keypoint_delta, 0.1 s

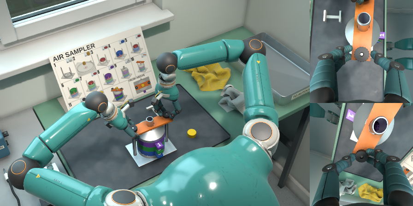R 29 1048 1021, 0 100 -1, -84 1 54, 23, tips 0 -21 145, 12 19 146, -12 19 146. L -95 1066 953, 43 86 26, 50 1 -86, 41, tips 0 29 145, 12 -28 147, -12 -29 146. Base. Camera 1222, -1 70 72, 100 1 0

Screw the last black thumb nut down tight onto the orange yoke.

R499499500476501499522500503t500511496i500494498m500494498 L500500500492501513507501487t500490498i500508498m500509498
